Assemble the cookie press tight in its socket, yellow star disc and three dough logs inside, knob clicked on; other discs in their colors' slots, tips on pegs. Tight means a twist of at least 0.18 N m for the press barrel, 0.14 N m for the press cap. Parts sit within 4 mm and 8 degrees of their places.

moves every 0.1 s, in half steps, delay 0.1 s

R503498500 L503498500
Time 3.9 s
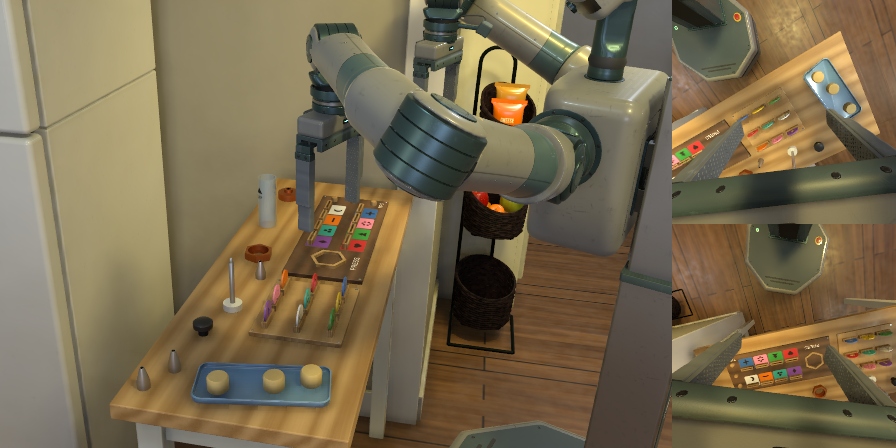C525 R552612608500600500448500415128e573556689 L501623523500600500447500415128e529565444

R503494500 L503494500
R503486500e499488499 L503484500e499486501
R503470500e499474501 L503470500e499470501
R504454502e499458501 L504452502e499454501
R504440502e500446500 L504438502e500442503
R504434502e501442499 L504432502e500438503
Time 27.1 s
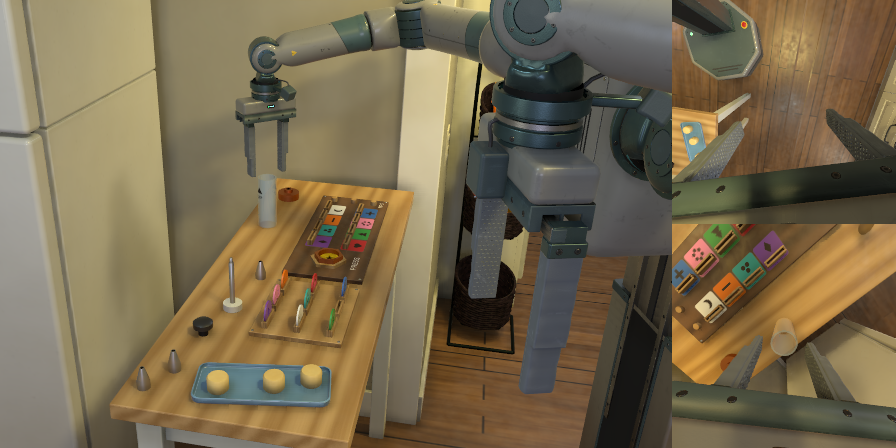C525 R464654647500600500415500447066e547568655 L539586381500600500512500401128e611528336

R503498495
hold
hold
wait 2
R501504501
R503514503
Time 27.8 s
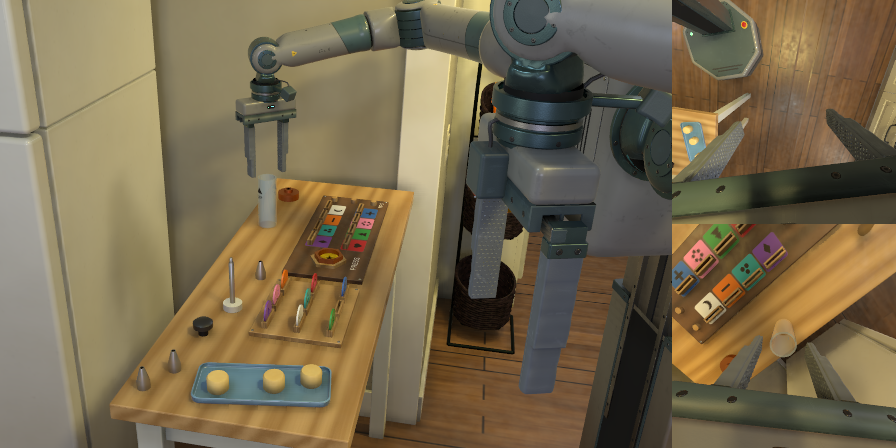C525 R464654646500600500415500447066e547568655 L539586381500600500512500401128e611528336

R503536503
R501554501
R503568500
R501568499500500500500
R503550500
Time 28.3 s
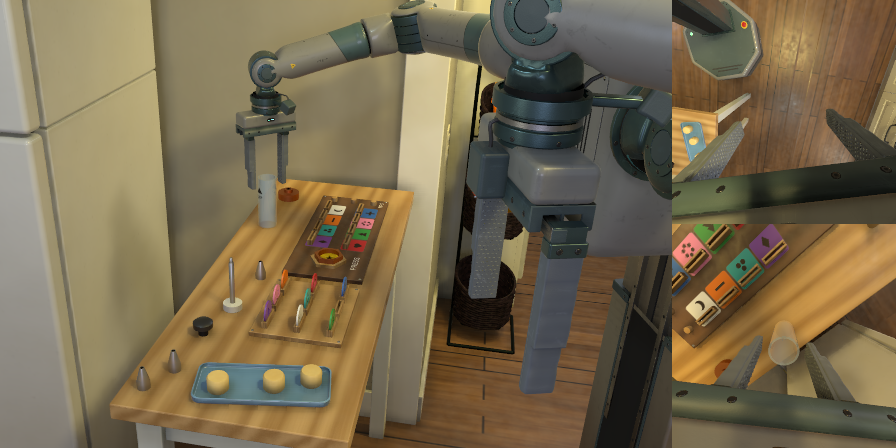C525 R464664647500600500415500447066e545571653 L539586381500600500512500401128e611528336

R503526500500500500460
R503508500500500500460
R501500499500500500460
R501500499500500500490
R501496499500500500490
R504480496500498500490
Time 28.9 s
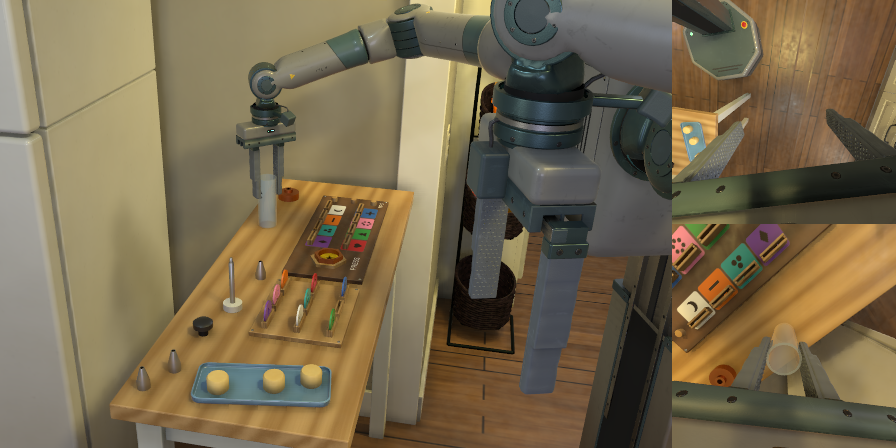C525 R464668647500600500415500447043e544572653 L539586381500600500512500401128e611528336

R511462488500492500500
R530450462500470500500
R553448433500446500500
R571456409500428500500
R582466394500416500500
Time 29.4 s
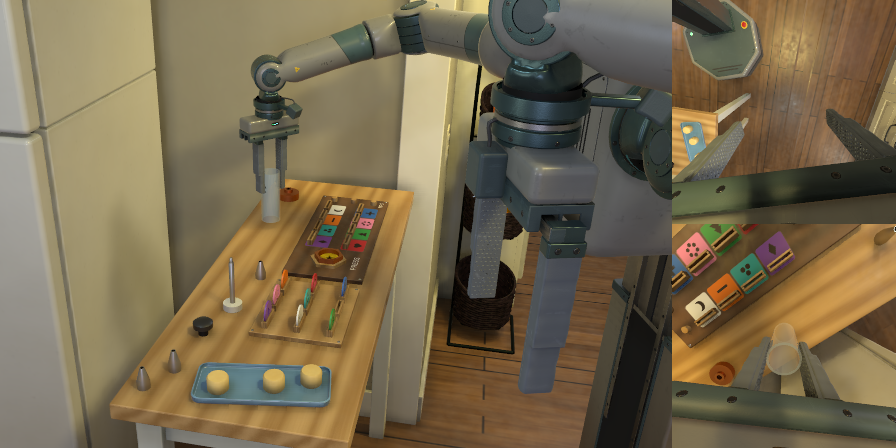C525 R469661640500600500426500432043e550569656 L539586381501600500512500401128e611528336

R585474388499412499500
R588480386499410499500
R588484386497408497500
R590486384499408499500
R590490384499408499500
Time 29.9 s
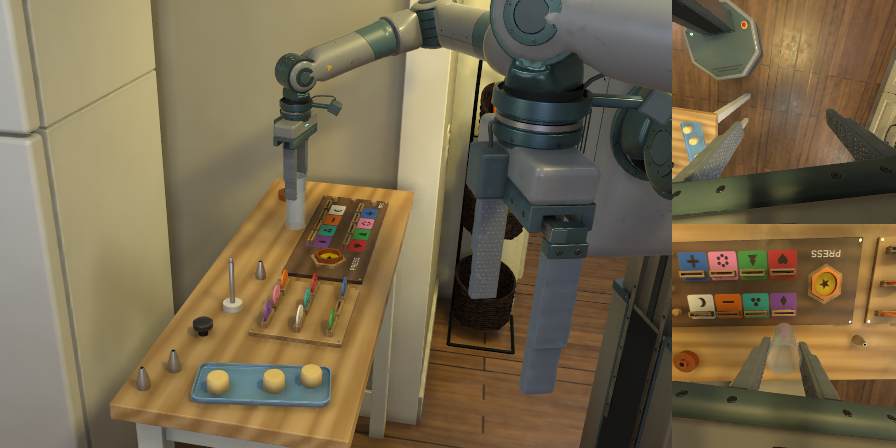C525 R485656618500600501478501402043e557568658 L539586381501600500512500401128e611528336

R587498390499412499500
R574510406499426499500
R556520428497442500500e485506495
R535518455497464500500e485500495
R520512477e493498498
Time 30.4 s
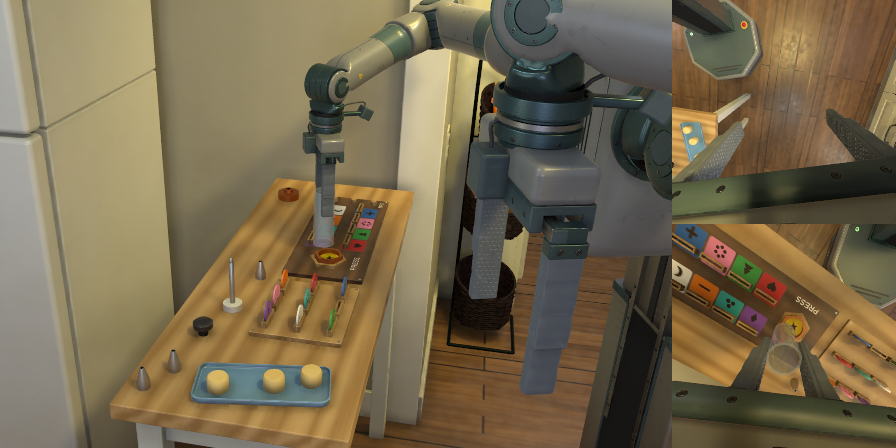C525 R500658599500600501530501405043e556568658 L539586380500600500512500401128e611528336

hold
R506500497499498499500
hold
hold
hold
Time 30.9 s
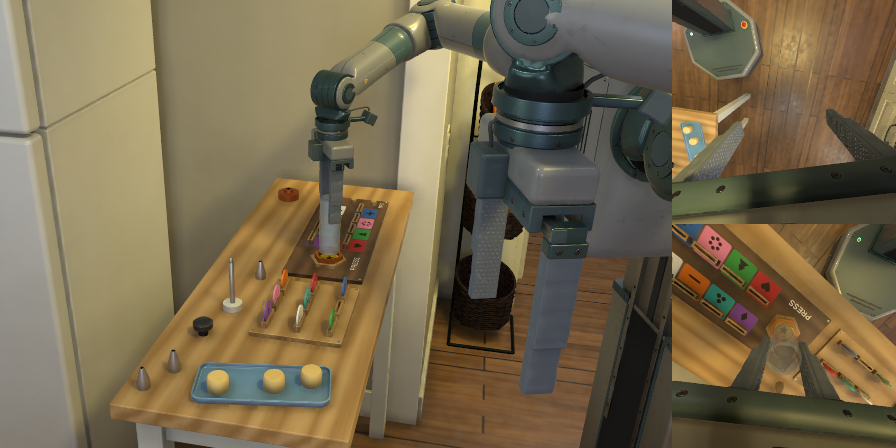C525 R501659597500600500535500406043e556568658 L539586381500600500512500401128e611528336

R499506501
R498512504
R498520504
R500520503
R500514500501500501500
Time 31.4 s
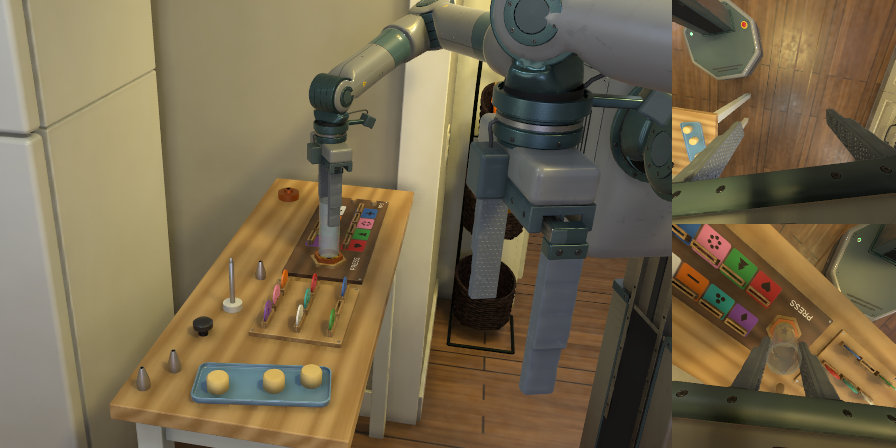C525 R500661598500600499535499406043e555569658 L539586380500600500512500401128e611528336

R501508499501504501500
R503508500501528501500
R501508501500558500500
R503508503500596500500
R501506501500626500500
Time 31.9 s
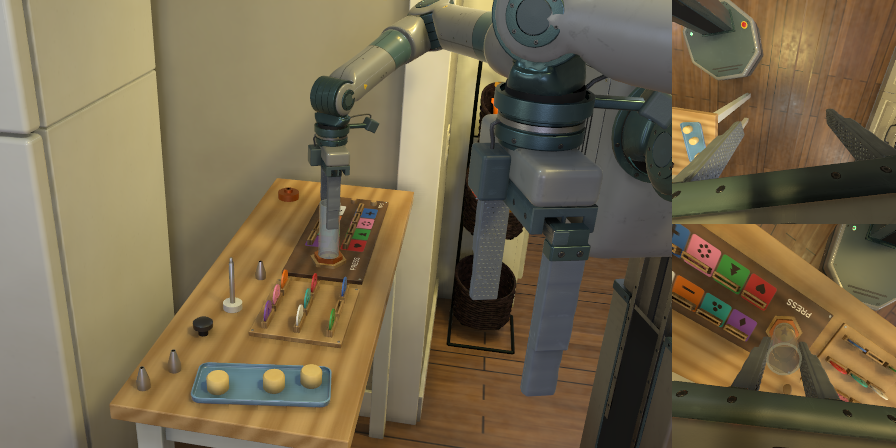C525 R501662598500600500510500401043e555569658 L539586380500600500512500401128e611528336

R504502502500642500500
R504502502500650500500
R506502500500650500500
R504502499500650500500
R504502499500650500500e497498500
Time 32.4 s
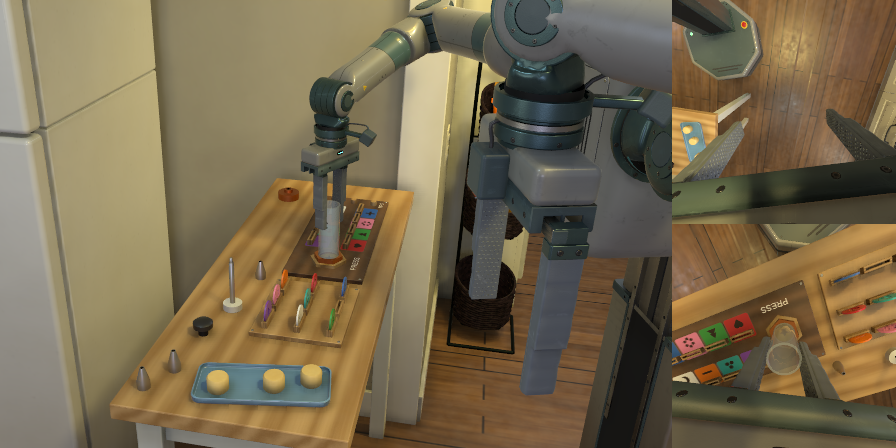C525 R501662598500600500429500430043e556570658 L539586380500600500512500401128e611528336

R504502499500652500500
R504502499500652500500
R504502499500652500500
R504502499500650500500
R504502499501650499500
